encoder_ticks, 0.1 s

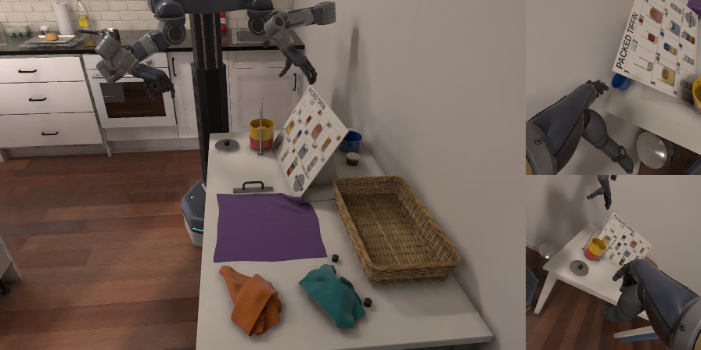R joints 86 67 -61 93 111 -95 -56, 399 -341 1100, 8 19 -98, 42 89 21, 38, tips 15 10 124, 15 84 126, 6 44 74, -10 40 66, -21 39 59. L joints 51 100 -86 124 65 -99 97, 417 219 1087, -5 9 -100, -88 -47 0, 96, tips 15 30 112, 21 -124 112, 4 -124 113, -12 -123 111, -28 -118 92. Torso joints 640. Base. Camera 1719 -556 1604, -75 36 -55, 43 90 0
3021,2807,1354,3104,3307,972,1408,38,15,10,124,15,84,126,6,44,74,-10,40,66,-21,39,59,2634,3189,1069,3463,2788,922,3153,96,15,30,112,21,-124,112,4,-124,113,-12,-123,111,-28,-118,92,640,0,0,2048

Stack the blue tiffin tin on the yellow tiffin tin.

3020,2808,1355,3104,3306,972,1408,38,15,10,124,15,84,125,6,44,73,-10,40,65,-21,39,59,2767,3163,1067,3476,2744,1022,3009,96,15,27,114,21,-121,114,4,-123,115,-12,-121,113,-28,-119,92,640,0,0,2048
